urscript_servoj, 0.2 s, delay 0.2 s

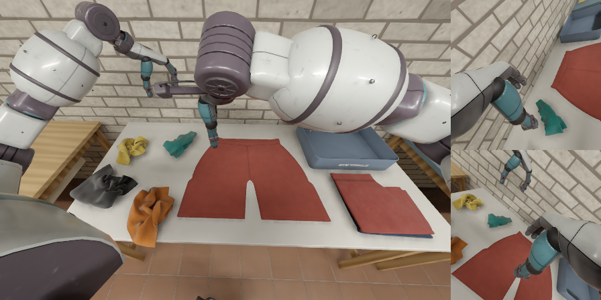R joints 103 14 -76 125 57 -94 74, 483 202 1183, 1 0 -100, 85 53 1, 95, tips 22 2 154, 30 116 155, 6 118 154. L joints 48 66 -5 106 76 -84 0, 646 498 1176, -1 0 -100, -94 33 1, 97, tips 22 0 154, 30 -117 155, 6 -117 155. Torso joints 518. Base. Head 22 48. Camera 161 30 1489, 62 25 -74, 37 -93 0
servoj([1.8059, 0.2398, -1.3289, 2.1768, 1.0025, -1.6401, 1.2845]) # right
rq_move(52) # right
set_thumb([0.022, 0.002, 0.154]) # right
set_index([0.030, 0.116, 0.155]) # right
set_middle([0.006, 0.118, 0.154]) # right
servoj([0.8377, 1.1601, -0.0866, 1.8447, 1.3255, -1.4731, -0.0010]) # left
rq_move(48) # left
set_thumb([0.022, 0.000, 0.154]) # left
set_index([0.030, -0.117, 0.155]) # left
set_middle([0.006, -0.117, 0.155]) # left
set_torso([0.518])
set_base([0.000, 0.000, 0.0000])
set_head([0.3819, 0.8358])

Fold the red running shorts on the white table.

servoj([1.7437, 0.2093, -1.3756, 2.2127, 0.9610, -1.5402, 1.1865]) # right
rq_move(73) # right
set_thumb([0.022, 0.006, 0.153]) # right
set_index([0.030, 0.111, 0.155]) # right
set_middle([0.006, 0.109, 0.154]) # right
servoj([0.9403, 1.0292, -0.2232, 1.8010, 1.2621, -1.4566, -0.0751]) # left
rq_move(74) # left
set_thumb([0.022, -0.007, 0.154]) # left
set_index([0.030, -0.111, 0.155]) # left
set_middle([0.006, -0.111, 0.155]) # left
set_head([0.3789, 0.8347])
